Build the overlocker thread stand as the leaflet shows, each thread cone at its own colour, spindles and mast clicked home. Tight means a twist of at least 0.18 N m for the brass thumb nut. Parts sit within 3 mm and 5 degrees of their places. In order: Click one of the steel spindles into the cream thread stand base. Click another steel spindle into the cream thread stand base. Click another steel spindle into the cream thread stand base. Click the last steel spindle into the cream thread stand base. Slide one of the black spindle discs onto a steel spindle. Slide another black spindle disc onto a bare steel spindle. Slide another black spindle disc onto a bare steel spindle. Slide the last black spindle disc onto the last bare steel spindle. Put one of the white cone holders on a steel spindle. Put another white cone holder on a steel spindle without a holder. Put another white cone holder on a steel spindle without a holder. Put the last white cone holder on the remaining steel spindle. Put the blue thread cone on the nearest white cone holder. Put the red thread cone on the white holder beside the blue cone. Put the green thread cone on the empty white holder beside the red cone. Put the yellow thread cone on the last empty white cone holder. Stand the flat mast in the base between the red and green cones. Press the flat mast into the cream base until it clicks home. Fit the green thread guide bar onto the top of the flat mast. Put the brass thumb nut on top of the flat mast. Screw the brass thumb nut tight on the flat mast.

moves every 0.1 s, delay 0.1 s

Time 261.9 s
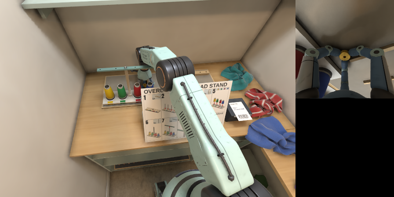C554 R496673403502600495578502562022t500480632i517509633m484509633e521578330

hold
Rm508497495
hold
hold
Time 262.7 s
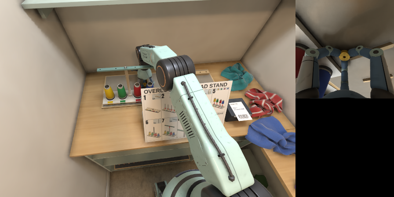C554 R496670403502600495578502562021t500481632i516508632m485508632e522574329

R520462495
R529459493
R535459492500496500500
R536461491500490500500
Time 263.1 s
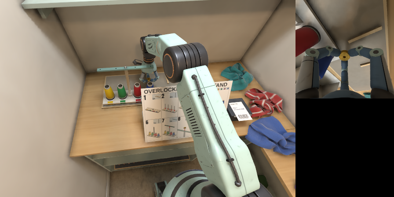C554 R506653400501600495578502563021t500481632i516508632m485508632e528557325

R533464492500486500500
R530467493499483500500
R529469493499481500500
R527472493500481501500
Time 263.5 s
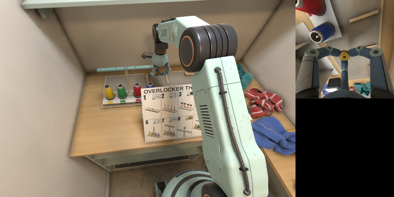C554 R521638397502600496562502579021t500481632i516508632m485508632e536545319

R525472494500481501500
R523474493500482500500
R521474492500481500500
R516474489500481500500
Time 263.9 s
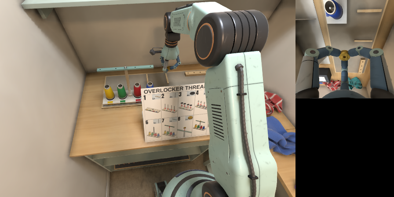C554 R531626393502600497537502593021t500481632i516508632m485508632e541536313

R509474484500481500500
R501476481500481501500
R492480478499481501500
R485485477499481500500
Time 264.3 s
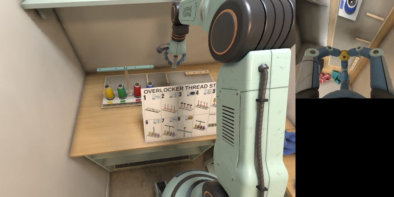C554 R534615386502600498508502600021t500481632i516508632m485508632e542528304

R481489478500481500500
R479491479500481501500
R478492479500482501500
R477492478500481501500
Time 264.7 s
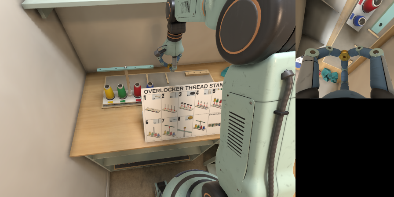C554 R526611376502600499479502598021t500481632i516508632m485508632e540522295

R477492478500481501500
R478492479499482501500
R478491478499482501500
R480489480500481501500
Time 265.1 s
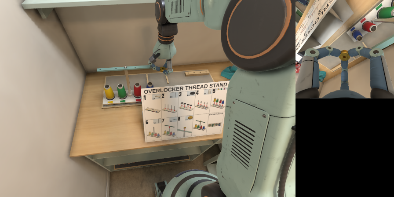C554 R515607367501600499452502588021t500481632i516508632m485508632e538517288

R491490495500481501500m507496496
R499492511500481501500
R489497519500482501500
R474500518500481500500
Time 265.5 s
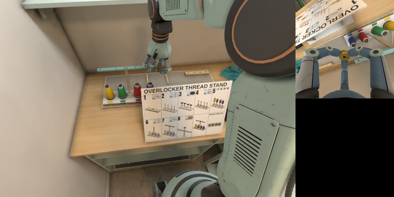C554 R511603366501600500429501570021t500481632i516508632m484508632e536518289

R463502515500481500500
R459502514500482501500
R455503515500484501500
R455503515501487501500
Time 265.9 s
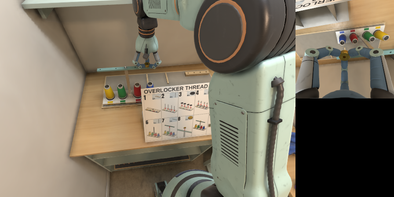C554 R495604374500600499412501548021t500481632i516508632m484508632e528526298

R458503513501492501500
R464502511
R472501509
R480501507
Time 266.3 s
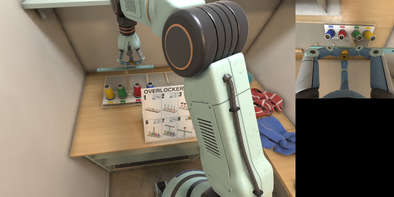C554 R479605379500600500408500539021t500481632i516508632m484508632e520534303

R489501504
R495500502
hold
hold
